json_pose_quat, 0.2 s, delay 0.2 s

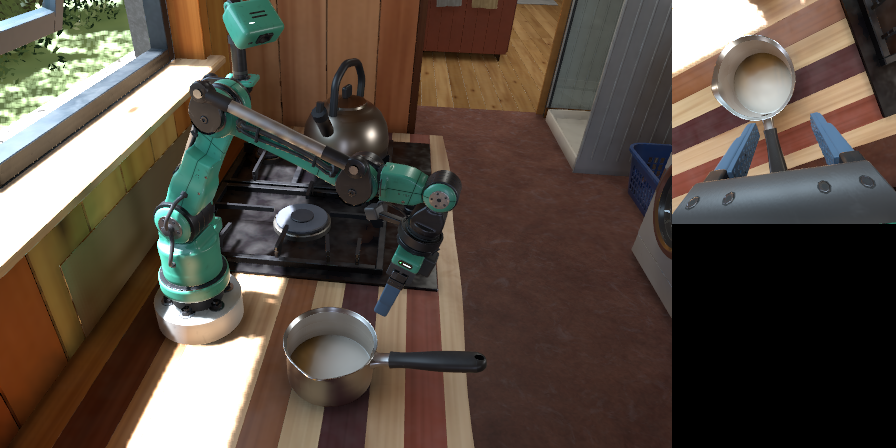R 317 -68 1050, -28 5 -96, 23 97 -2, 56. Camera 305 -620 1529, -10 82 -56, 99 13 1
{"arm": {"position": [0.317, -0.068, 1.050], "rotation": [0.143, -0.118, -0.983, -0.007], "gripper": 0.056}}

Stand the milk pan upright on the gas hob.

{"arm": {"position": [0.331, -0.106, 1.007], "rotation": [0.148, -0.075, -0.986, -0.011]}}
